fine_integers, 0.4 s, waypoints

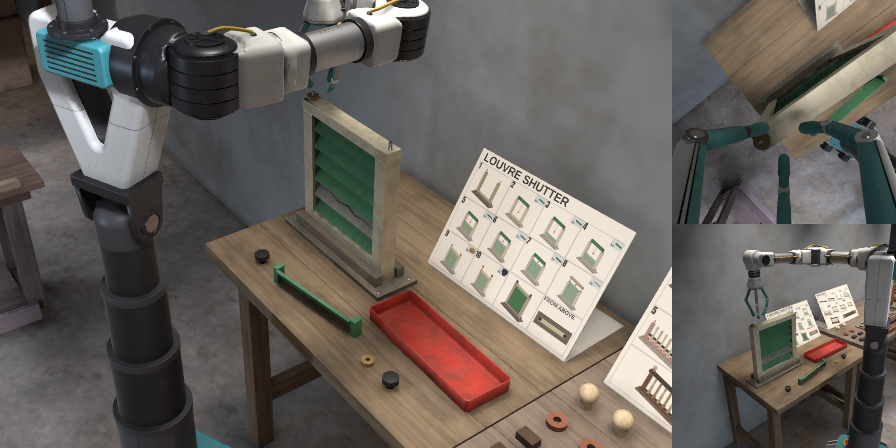R 607 -47 405, -1 0 -100, -100 0 1, 43, tips 0 -28 199, 24 14 199, -24 14 199. Base. Camera -870 -965 1206, 71 42 -56, 52 -86 0
60745,-4691,40512,22162,-22127,-96,4312,0,-2814,19938,2448,1405,19921,-2385,1371,19920,0,0,0

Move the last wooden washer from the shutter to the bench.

62686,-739,40225,22224,-22195,-22,4366,0,-2789,19936,2472,1426,19928,-2409,1393,19927,9,1,4
